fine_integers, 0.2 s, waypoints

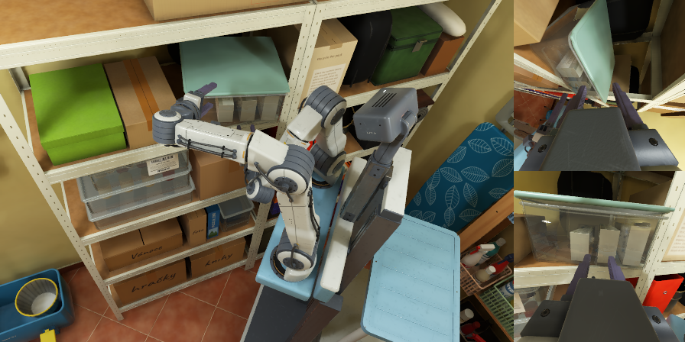R 559 -104 1460, 51 -86 0, -86 -51 0, 33. L 652 -28 1621, -2 -94 -34, -1 -34 94, 50. Camera 337 713 2330, 12 -61 -79, -93 -34 12
55876,-10367,146004,15945,-9031,15898,3302,65233,-2837,162113,19194,-211,-181,5013

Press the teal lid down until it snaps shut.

done
